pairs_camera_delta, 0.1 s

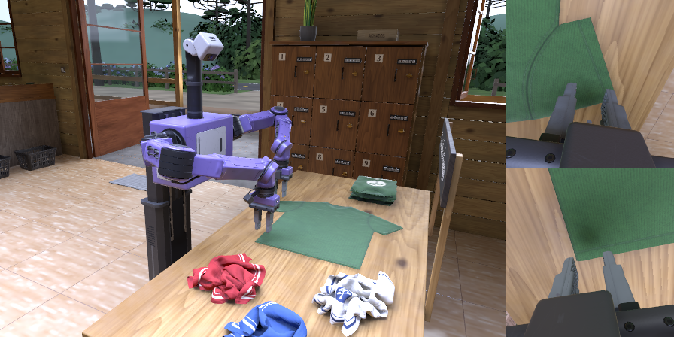R 37 205 1242, -3 96 29, 88 16 -45, 32. L 119 109 1567, -2 96 29, -91 -14 40, 32. Base. Camera 1414, 2 -96 -29

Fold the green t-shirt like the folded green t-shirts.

R: position x=+0 y=+3 z=+4 rotation rx=+0.1 ry=-1.3 rz=-0.4 | L: position x=-3 y=+5 z=+1 rotation rx=+0.0 ry=+1.5 rz=+0.5 | base forward=+0 left=+0 turn_left=+0.0
